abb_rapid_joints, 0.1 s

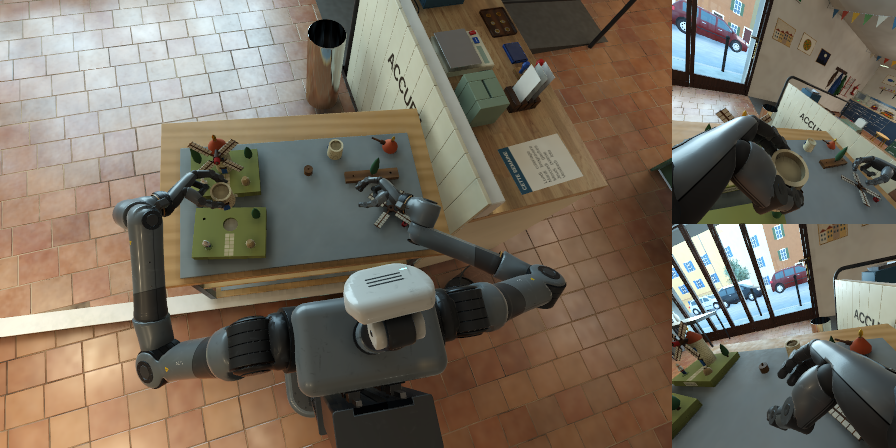R joints 4 73 -41 130 18 -18 103, 487 -122 140, 7 78 -62, 100 -9 0, 41, tips 17 18 124, 26 76 125, 6 75 125, -13 40 67. L joints -6 50 24 118 103 -72 28, 485 297 270, -10 -85 -52, -99 11 2, 50, tips 16 -9 124, 26 -75 124, 6 -77 124, -13 -42 57. Torso joints 745. Base. Camera 32 136 1184, 33 -14 -93, -15 -98 10
T_ROB_R: MoveAbsJ [4.1,73.2,-40.8,129.5,18.2,-18.0,103.5], vmax, fine, tool0;
T_ROB_R: g_MoveTo 40.7;
T_ROB_R: Set_thumb [16.9,18.1,123.7];
T_ROB_R: Set_index [26.1,75.5,124.7];
T_ROB_R: Set_middle [5.6,75.2,124.5];
T_ROB_R: Set_ring [-13.1,40.1,66.6];
T_ROB_L: MoveAbsJ [-5.9,50.3,23.9,118.4,103.2,-71.7,28.4], vmax, fine, tool0;
T_ROB_L: g_MoveTo 50.2;
T_ROB_L: Set_thumb [16.2,-9.4,123.6];
T_ROB_L: Set_index [26.1,-75.2,124.4];
T_ROB_L: Set_middle [5.6,-77.1,124.3];
T_ROB_L: Set_ring [-13.5,-41.9,57.2];
Set_torso [745.5];
Set_base [0.0,0.0,0.0];

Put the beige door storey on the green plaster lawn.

T_ROB_R: MoveAbsJ [4.0,73.2,-40.7,129.5,18.2,-17.9,103.5], vmax, fine, tool0;
T_ROB_R: g_MoveTo 40.8;
T_ROB_R: Set_thumb [17.0,18.1,123.7];
T_ROB_R: Set_index [26.3,74.7,124.7];
T_ROB_R: Set_middle [5.6,74.4,124.5];
T_ROB_R: Set_ring [-13.3,40.7,66.1];
T_ROB_L: MoveAbsJ [-3.4,48.0,18.3,108.9,105.5,-76.6,15.0], vmax, fine, tool0;
T_ROB_L: g_MoveTo 35.3;
T_ROB_L: Set_thumb [19.2,-26.4,121.6];
T_ROB_L: Set_index [25.3,-67.7,123.3];
T_ROB_L: Set_middle [5.6,-67.8,122.2];
T_ROB_L: Set_ring [-13.5,-42.9,56.2];
